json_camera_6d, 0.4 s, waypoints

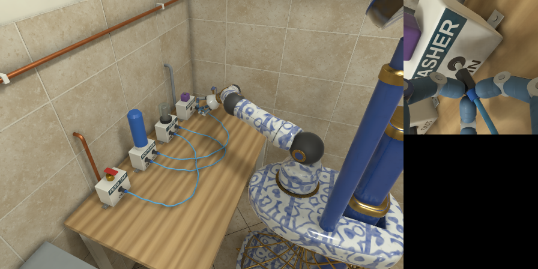R -18 -149 1548, -75 32 58, 58 73 35, 12, tips 0 -16 132, 14 7 131, -11 3 131. Camera 907, -3 -78 -63
{"arm": {"position": [-0.018, -0.149, 1.548], "rotation": [0.317, -0.598, 0.736, 0.583, 0.735, 0.347], "gripper": 0.012, "thumb": [0.000, -0.016, 0.132], "index": [0.014, 0.007, 0.131], "middle": [-0.011, 0.003, 0.131]}}

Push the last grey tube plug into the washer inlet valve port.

{"arm": {"position": [-0.021, -0.147, 1.549], "rotation": [0.279, -0.603, 0.747, 0.597, 0.719, 0.357], "gripper": 0.000, "thumb": [0.000, -0.015, 0.132], "index": [0.009, 0.004, 0.127], "middle": [-0.006, 0.002, 0.129]}}
